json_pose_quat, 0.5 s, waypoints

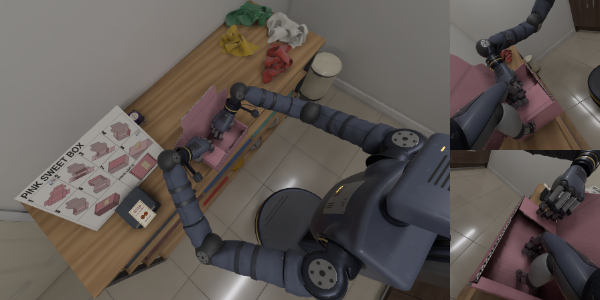R 608 -4 877, 1 1 -100, 4 100 1, 35, tips 14 23 124, 21 73 125, 4 73 125, -12 75 122, -27 77 110. L 583 141 943, 0 -10 -100, 0 100 -10, 40, tips 15 -19 124, 21 -74 125, 4 -75 125, -12 -75 122, -27 -77 109. Base. Camera 310 287 1749, 26 -25 -93, -76 -65 -4
{"right": {"position": [0.608, -0.004, 0.877], "rotation": [0.006, 0.019, 1.000, 0.004], "gripper": 0.035, "thumb": [0.014, 0.023, 0.124], "index": [0.021, 0.073, 0.125], "middle": [0.004, 0.073, 0.125], "ring": [-0.012, 0.075, 0.122], "little": [-0.027, 0.077, 0.110]}, "left": {"position": [0.583, 0.141, 0.943], "rotation": [0.002, 0.000, 0.999, -0.048], "gripper": 0.040, "thumb": [0.015, -0.019, 0.124], "index": [0.021, -0.074, 0.125], "middle": [0.004, -0.075, 0.125], "ring": [-0.012, -0.075, 0.122], "little": [-0.027, -0.077, 0.109]}, "base": [0.000, 0.000, 0.000]}

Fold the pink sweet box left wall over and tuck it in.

{"right": {"position": [0.607, -0.007, 0.862], "rotation": [0.008, 0.018, 1.000, 0.000], "gripper": 0.037, "thumb": [0.015, 0.021, 0.124], "index": [0.021, 0.073, 0.126], "middle": [0.004, 0.074, 0.125]}, "left": {"position": [0.586, 0.142, 0.930], "rotation": [-0.001, 0.008, 1.000, -0.021], "gripper": 0.041, "index": [0.021, -0.075, 0.126]}}
